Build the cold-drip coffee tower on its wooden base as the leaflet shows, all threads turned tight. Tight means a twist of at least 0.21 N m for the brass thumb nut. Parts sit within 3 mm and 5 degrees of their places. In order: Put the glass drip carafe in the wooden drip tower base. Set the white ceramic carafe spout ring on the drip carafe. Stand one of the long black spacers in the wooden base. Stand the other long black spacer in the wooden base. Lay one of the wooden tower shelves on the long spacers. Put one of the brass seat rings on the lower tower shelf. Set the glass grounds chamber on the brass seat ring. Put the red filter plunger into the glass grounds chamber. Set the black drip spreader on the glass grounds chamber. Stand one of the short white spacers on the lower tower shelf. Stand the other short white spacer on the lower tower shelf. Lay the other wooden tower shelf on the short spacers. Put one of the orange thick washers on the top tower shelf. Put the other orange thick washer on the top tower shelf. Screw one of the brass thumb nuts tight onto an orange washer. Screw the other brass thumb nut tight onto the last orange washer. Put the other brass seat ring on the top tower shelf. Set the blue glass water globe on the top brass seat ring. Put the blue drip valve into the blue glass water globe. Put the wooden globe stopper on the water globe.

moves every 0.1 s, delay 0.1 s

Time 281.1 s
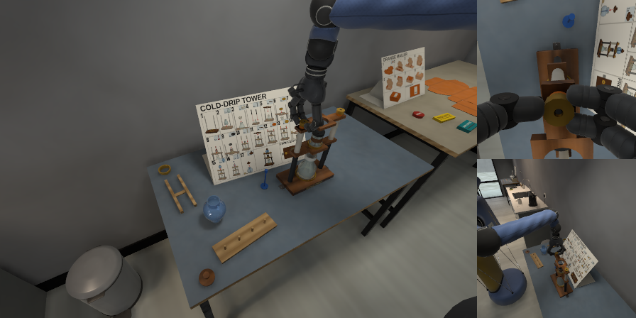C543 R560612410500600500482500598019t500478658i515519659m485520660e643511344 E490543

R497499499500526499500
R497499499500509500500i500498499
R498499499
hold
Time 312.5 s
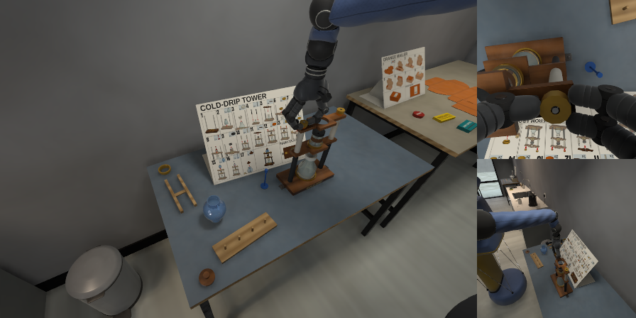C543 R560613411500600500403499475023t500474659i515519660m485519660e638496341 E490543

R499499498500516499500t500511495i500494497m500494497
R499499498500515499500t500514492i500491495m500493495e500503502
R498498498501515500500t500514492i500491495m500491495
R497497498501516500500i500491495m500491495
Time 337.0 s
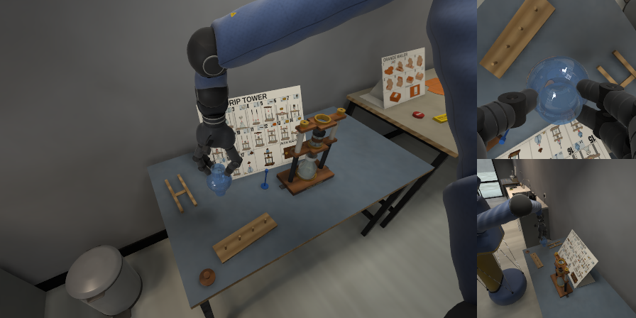C543 R490619369499600501404499529038t500470676i515530678m485531678e592492361 E490543

R531450517e535477476
R535453519e535481476
R538456522e534484476
R540460523e533488477
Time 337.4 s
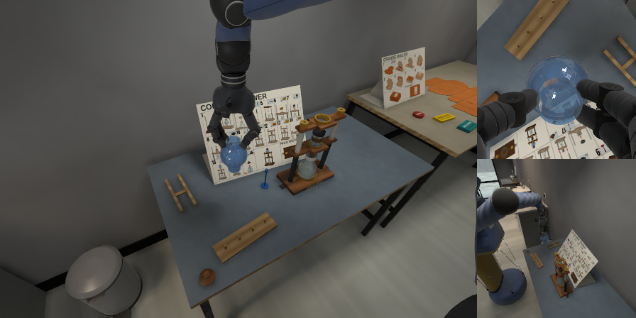C543 R504598378499600500404499529038t500470676i515530678m485531678e608482350 E490543

R543465524e532491478
R545467526e530493479
R546471527e528495481
R548474527e525497482
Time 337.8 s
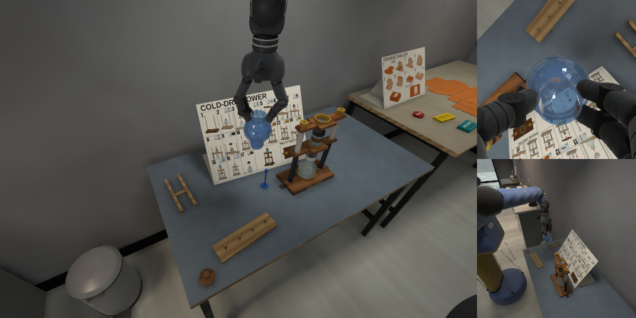C543 R523583389499600500404499529038t500470676i515530678m485531678e622479341 E490543

R549476527e522498483
R549478527e519497484
R549480528e509481478
R548481528e501472475
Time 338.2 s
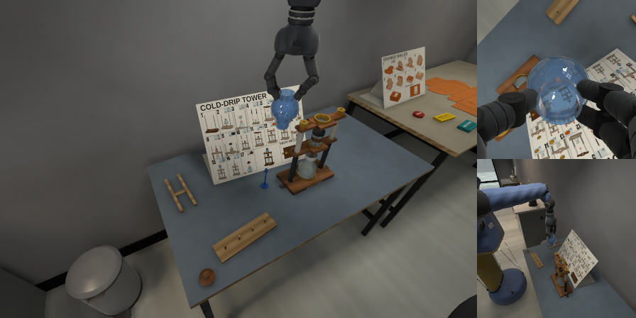C543 R545574401499600500404499529038t500470676i515530678m485531678e630475332 E490543

R549483528e502483482
R551487528e507497491
R548496527e508505498
R542503524e507508502
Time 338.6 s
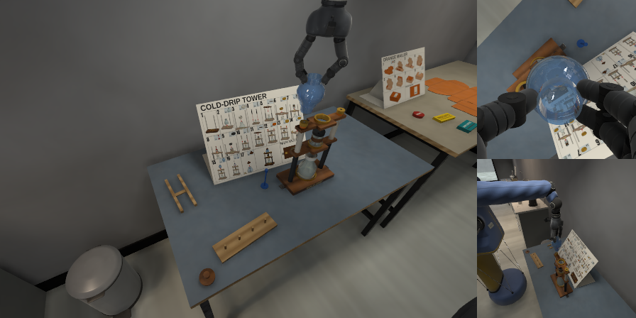C543 R567568414499600500404499529038t500470676i515530678m485531678e633471326 E490543

R532511518e506510504
R522516512e506512506
R512519506e505512507
R505518502e504511506
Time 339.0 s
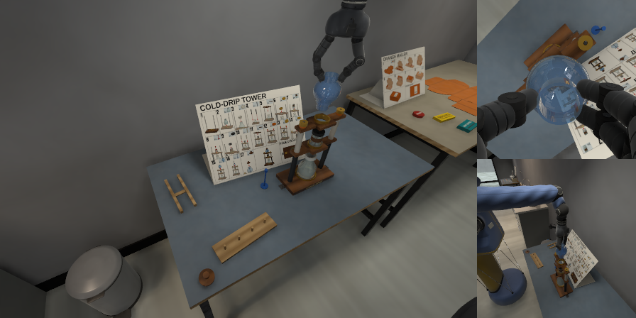C543 R579574421499600500404499529038t500470676i515530678m485531678e635475327 E490543

R501510500e503508504
R499502499e501504503
hold
hold
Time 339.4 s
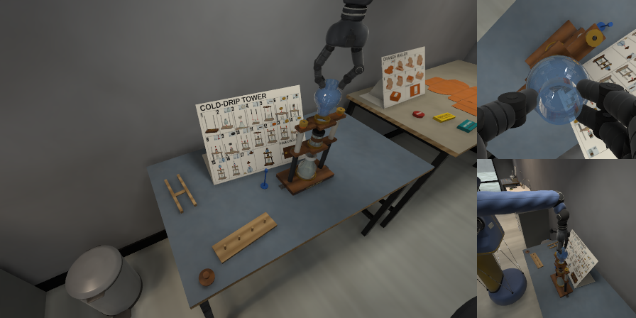C543 R580578422500600500404500529038t500470676i515530678m485531678e636477328 E490543

hold
R500500498
R500501497
R499502496
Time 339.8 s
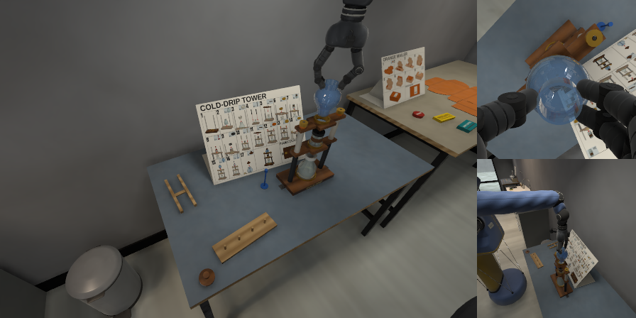C543 R580579422500600500404500529038t500470676i515530678m485531678e636477328 E490543

R499501495500500501500
R499502496
R500502497
R499503498499500500500
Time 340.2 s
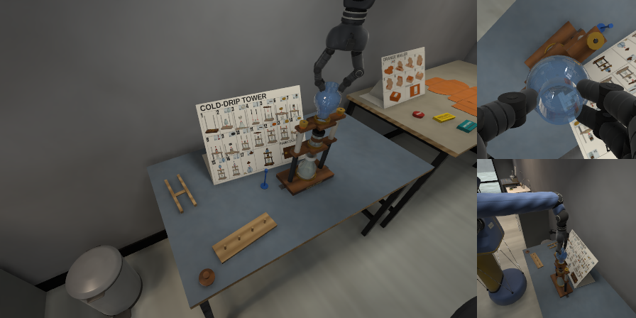C543 R580580421499600500404499529038t500470676i515530678m485531678e638478328 E490543

R499502498
R499502498
R499502498
hold
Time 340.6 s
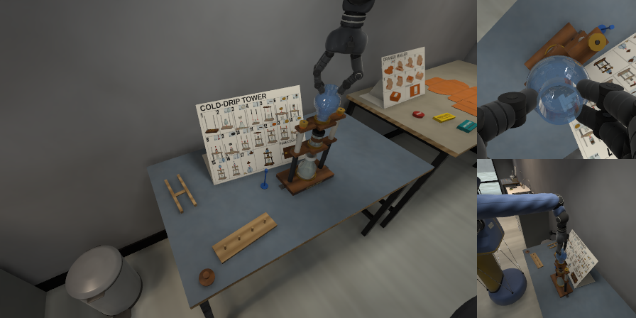C543 R580582420499600499404500529038t500470676i515530678m485531678e638479329 E490543

hold
R499498499
hold
hold
R499502498
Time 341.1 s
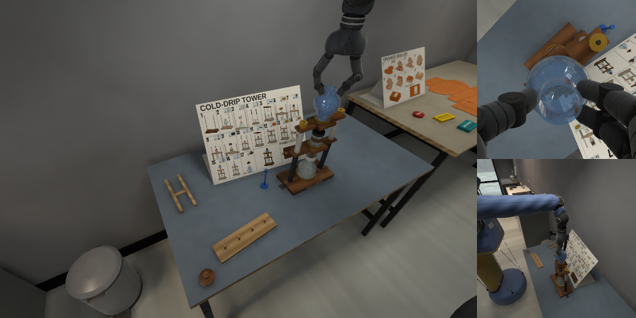C543 R580583421499600499404499529038t500470676i515530678m485531678e638480329 E490543

R499508498
R499511499
R499510499
R498505499e499503503
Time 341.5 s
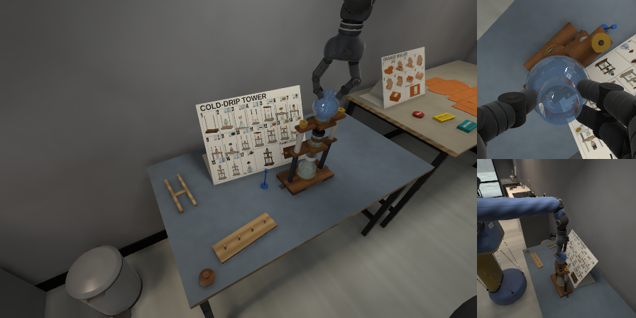C543 R580588421499600499404500529038t500470676i515530678m485531678e639482330 E490543

hold
hold
hold
R500499498t500510497i500491497m500490497
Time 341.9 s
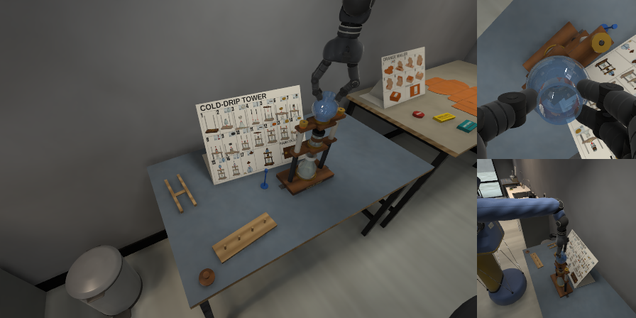C543 R580588421499600499404499529038t500470676i515530678m485531678e639481330 E490543

Rt500504499i500497499m500496499
Rt500499500i500501500m500501500
R499498499t500498500i500502500m500502500
Rt500497500i500503500m500503500
Rt500496500i500504500m500504500
Rt500492500i500507500m500507500
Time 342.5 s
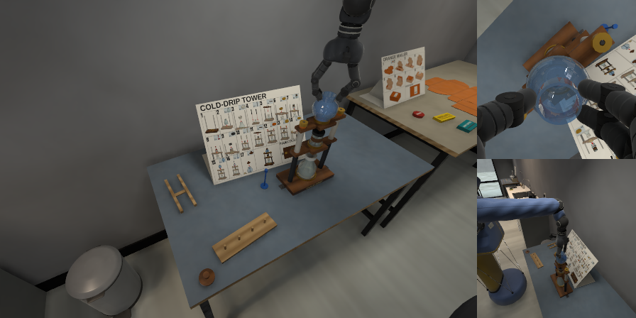C543 R580588421499600499404499529044t500467677i515533678m485534678e639482330 E490543

Rt500494500m500505500
Rm500503500
hold
hold
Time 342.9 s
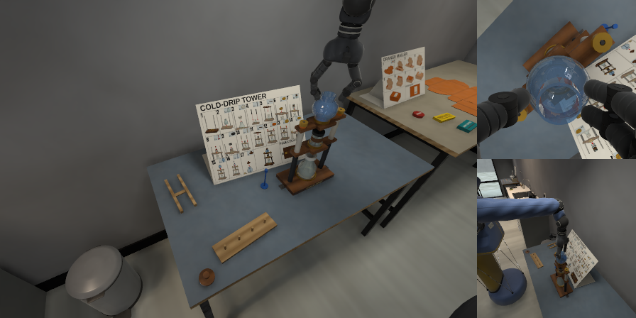C543 R580588421499600499404499529056t500460677i515539678m485539678e639482330 E490543

hold
R499497499
R499490498
R498482498
R496476498
R492474497
